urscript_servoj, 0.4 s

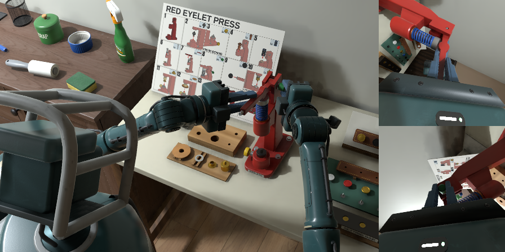R joints 58 18 -41 81 59 -43 -88, 671 -3 1075, 67 70 -27, -32 -6 -94, 19. L joints 49 24 -43 117 15 -64 -44, 567 32 1102, 88 -42 -22, 26 5 96, 16. Torso joints 379. Base. Camera -99 -454 1877, 48 51 -72, 65 -75 -10
servoj([1.0157, 0.3074, -0.7190, 1.4111, 1.0260, -0.7468, -1.5284]) # right
rq_move(212) # right
servoj([0.8492, 0.4168, -0.7551, 2.0498, 0.2623, -1.1120, -0.7636]) # left
rq_move(219) # left
set_torso([0.379])
set_base([0.000, 0.000, 0.0000])

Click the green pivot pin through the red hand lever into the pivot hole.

servoj([1.0194, 0.2853, -0.7292, 1.4064, 1.0104, -0.7446, -1.5166]) # right
rq_move(231) # right
servoj([0.8457, 0.4228, -0.7520, 2.0510, 0.2668, -1.0973, -0.7664]) # left
rq_move(238) # left
set_base([0.000, 0.000, 0.0001])
